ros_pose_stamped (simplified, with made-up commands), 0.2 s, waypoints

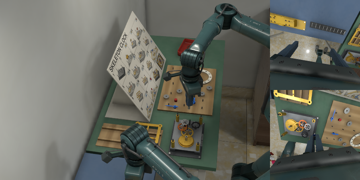R 413 -108 127, 0 -1 -100, 42 -91 1, 7. L 515 307 173, 0 0 -100, 0 -100 0, 110. Base. Camera 323 913 1139, 21 -70 -68, -97 -22 -7
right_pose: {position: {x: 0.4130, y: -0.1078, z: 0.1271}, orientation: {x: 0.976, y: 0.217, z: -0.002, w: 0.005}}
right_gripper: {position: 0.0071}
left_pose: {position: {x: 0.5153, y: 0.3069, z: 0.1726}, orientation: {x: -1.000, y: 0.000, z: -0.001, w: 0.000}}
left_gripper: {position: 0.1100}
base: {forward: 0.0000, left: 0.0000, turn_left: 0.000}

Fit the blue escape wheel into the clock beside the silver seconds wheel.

right_pose: {position: {x: 0.4055, y: -0.0830, z: 0.1141}, orientation: {x: 0.976, y: 0.218, z: -0.002, w: 0.004}}
right_gripper: {position: 0.0000}
left_pose: {position: {x: 0.5153, y: 0.3068, z: 0.1725}, orientation: {x: -1.000, y: 0.000, z: -0.001, w: 0.000}}
base: {forward: -0.0002, left: -0.0001, turn_left: 0.000}
